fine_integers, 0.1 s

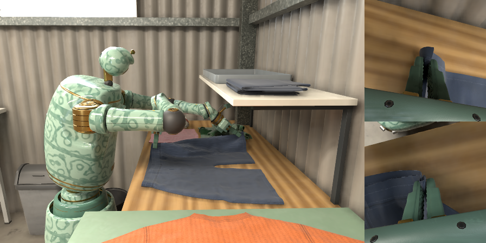R 368 17 816, -13 3 -99, 1 100 3, 7. L 787 108 841, 81 -1 -59, 0 -100 1, 8. Base. Camera 453 -1232 1229, 3 97 -23, 100 -3 0
36804,1727,81628,-92,-30120,-454,651,78661,10756,84131,27954,22,14129,844,0,0,0

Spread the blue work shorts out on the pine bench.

36711,1327,82630,-66,-30117,-834,663,78581,9477,85644,27800,16,14412,488,-7,-5,0
